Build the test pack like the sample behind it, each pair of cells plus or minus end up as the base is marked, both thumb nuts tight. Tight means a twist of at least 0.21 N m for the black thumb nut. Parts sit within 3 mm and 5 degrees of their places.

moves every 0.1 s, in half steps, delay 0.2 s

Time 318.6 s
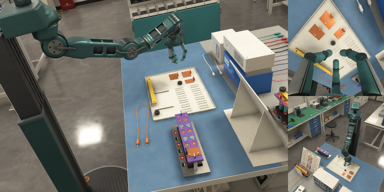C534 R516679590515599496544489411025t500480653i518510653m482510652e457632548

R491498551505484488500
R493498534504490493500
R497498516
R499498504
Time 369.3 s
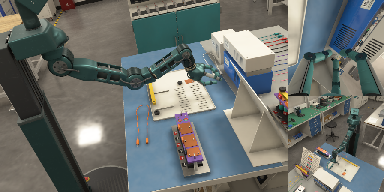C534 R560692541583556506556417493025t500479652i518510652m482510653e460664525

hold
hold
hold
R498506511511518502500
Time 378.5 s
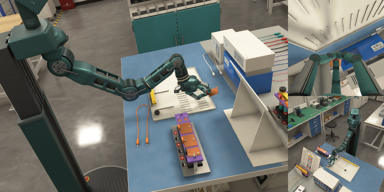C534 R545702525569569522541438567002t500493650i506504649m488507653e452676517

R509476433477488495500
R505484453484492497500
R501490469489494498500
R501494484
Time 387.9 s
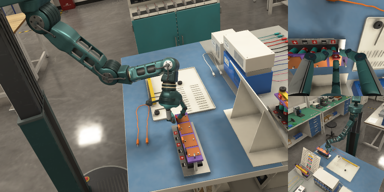C534 R501693479508599509540488591024t500480653i517510653m482510652e439638501

R526452504501510484500t500498500i502501500m498501501
R543458512501520472500t500492500i507504500m493504501
R553470521502528462500t500490500i509505500m491505500
R554482530505534459500
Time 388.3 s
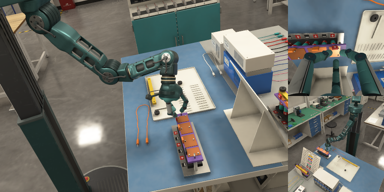C534 R507683480520598509545483587029t500477653i519511653m480511653e440638502

R550488537508538461500
R542492540511540464500
R535494539514542467500
R526498540515542468500
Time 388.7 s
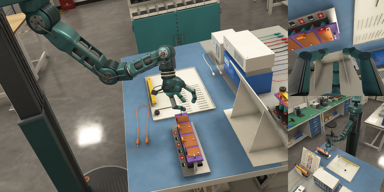C534 R518680487548588504560464572044t500470653i526515653m474515652e438640505

R519500542516544471500
R512500540517544475500
R506502541517546478500
R501504538519546479500
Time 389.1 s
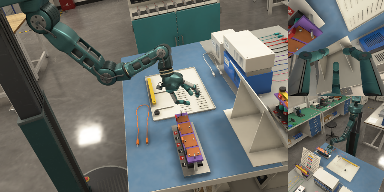C534 R523679494564577496568446550045t500470653i526515653m473515652e435642508

R496506537519546482500
R489504536520546483500
R485504535519546485500
R479508535521548486500
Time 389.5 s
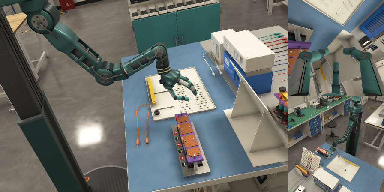C534 R523680503571568481570430514045t500470653i526515653m473515652e430645513

R478508537522548488500
R472508537522548490500
R469506537521546492500
R466506537522546493500
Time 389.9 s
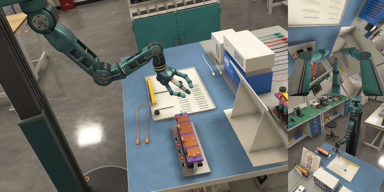C534 R518681510568566467563425479045t500470653i526515653m473515652e426647517

R464508540522548493500
R462506542524548495500
R460506545525546496500
R458506546527546497500
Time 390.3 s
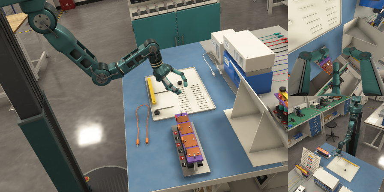C534 R510683518558569456546428448045t500470653i526515653m473515652e423648520

R457504547525546499500
R457500553527546500500
R456500557528546501500
R455498562530544503500
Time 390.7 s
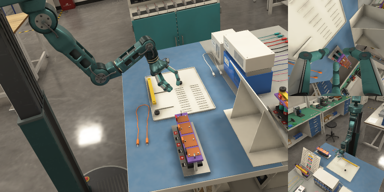C534 R501684528543577452524440424045t500470653i526515653m473515652e420649523

R456496563531542504500
R457492566533542505500
R455490570533542508500
R456486576533540508500
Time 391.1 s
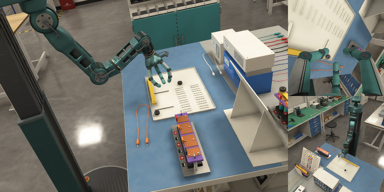C534 R491683542527588460498459409045t500470653i526515653m473515652e419650525

R456482576534538510500
R457478577535534512500
R458478573532530513500
R465478563527526511500
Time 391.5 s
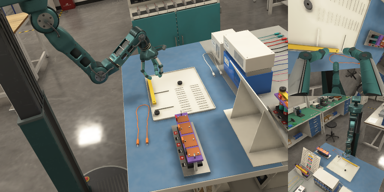C534 R482680556513596474477478405045t500470653i526515653m473515652e418650527

R471482550523520510500
R479486535517514508500
R484490523510510507500
R492496512
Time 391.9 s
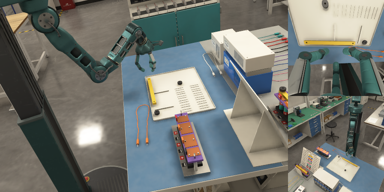C534 R475676569503600492462493408045t500470653i526515653m473515652e417649529

R499498504
R500500500501500501500
hold
hold
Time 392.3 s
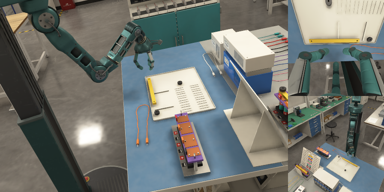C534 R473675572500600495459495409045t500470653i526515653m473515652e417649529

hold
R500508500e499510499
R500524500e499524499
R500540500e499538499
R500550500e496544499
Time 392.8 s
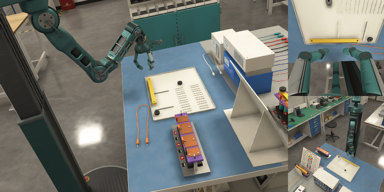C534 R473677572500600495459495409045t500470653i526515653m473515652e417651529

R500552500e494546497
R500546500e499544499
R500542500e500544500
R500542500e500544500
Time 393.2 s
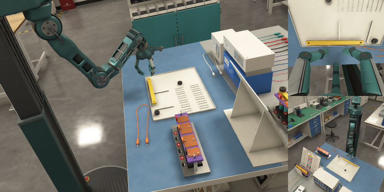C534 R473687572500600495459495409045t500470653i526515653m473515652e416661529

R500542500e500544500
R500542500e500544500
R500536500e501542501
R500524500e503536503
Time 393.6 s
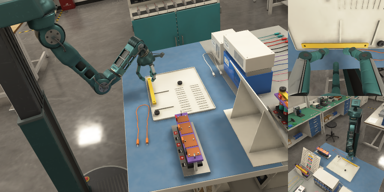C534 R473696572500600495459495409045t500470653i526515653m473515652e416670529

hold
hold
hold
R500502500
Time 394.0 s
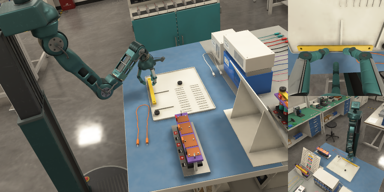C534 R473700572500600495459495409045t500470653i526515653m473515652e417674529

hold
R500504500
R500514500
R500522500
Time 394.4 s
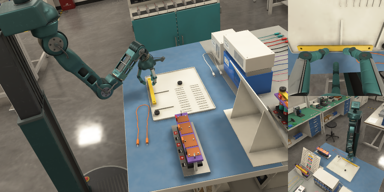C534 R473700572500600495459495409045t500470653i526515653m473515652e417674529

R500524500
R500520500
R500512500
hold
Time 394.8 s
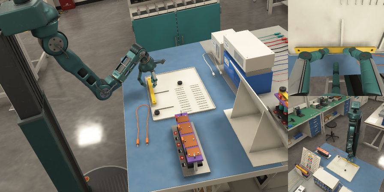C534 R473705572499600495459495409045t500470653i526515653m473515652e415675528

hold
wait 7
R503510500
R506522500500500497500
R506528500
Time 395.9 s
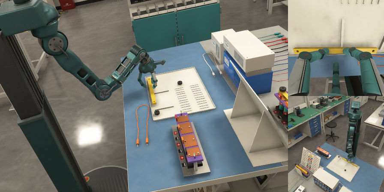C534 R473705572500600495459495409045t500470653i526515653m473515652e415675528

R504528501
R503528503500498500500
R501526501
R500516500
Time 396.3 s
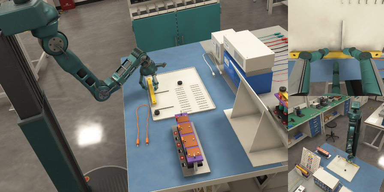C534 R475711572501600495459496409045t500470653i526515653m473515652e414676527

hold
hold
Rt500504500i497498500m501499501
Rt500506500i495497500m503498501
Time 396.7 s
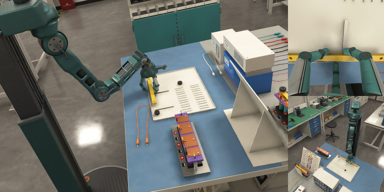C534 R475713572501600495460496409045t500470653i526515653m474515652e413676527

Rt500506500i495497500
Rt500506500i495497500m504498501
Rt500506500i495497500m504497500
Rt500506500i495497500m505497500
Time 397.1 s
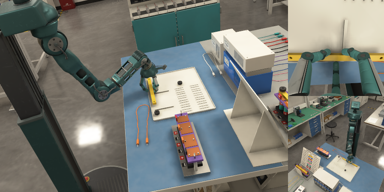C534 R474713572500600495460496408037t500475653i522513653m475515652e413676527

Rt500506500i495497500m505497500
Rt500506500i495497500m501500500
Rt500501499i495497499
Rt500499499i494497499
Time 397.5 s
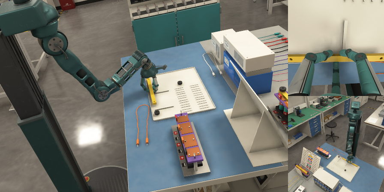C534 R475713572501600495460496409026t500482653i517510653m478513653e413676527

Ri494497499
hold
Ri494496499
Ri493496499
Ri493496499
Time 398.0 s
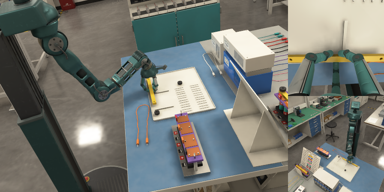C534 R475714572501600495460496409023t500482652i513507654m478513653e413676527

Ri492495498
Rt500503499i492496495m505497498
Rt500507497i488493492m510494496
Rt500510495i483490488m515491493
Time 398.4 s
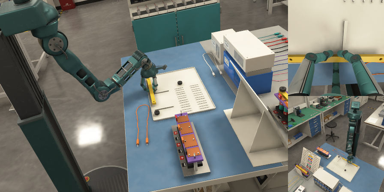C534 R475714572501600495460496409021t500483652i511506655m477513653e413676527

Rt500508496m515491493
Ri484491490
hold
hold
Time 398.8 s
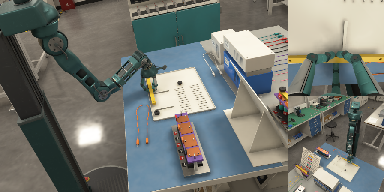C534 R475714572501600495460496409015t500489649i509505653m478513652e413676527

R500486500t500503499
R501470499i485492491
R512452492m516491493
R523446480497502500500
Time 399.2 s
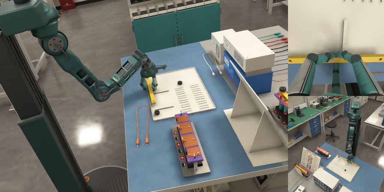C534 R475711572501600495460496409015t500489649i508505652m477513653e414676527

R552450458494502500500i486493492
R577460435490502502500i486493492m517491493
R591466418489500503500i486493492m517491493
R589468408490500505500i486494492
